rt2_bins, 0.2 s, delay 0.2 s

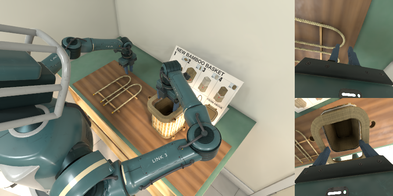R 497 -95 229, 2 0 -100, -7 -100 0, 92. L 606 323 79, 0 -1 -100, 100 0 0, 27. Base. Camera 75 -399 901, 43 45 -78, 72 -70 0

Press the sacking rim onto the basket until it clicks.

0 139 126 125 128 128 126 33 128 128 128 128 128 128 192 128 128 128
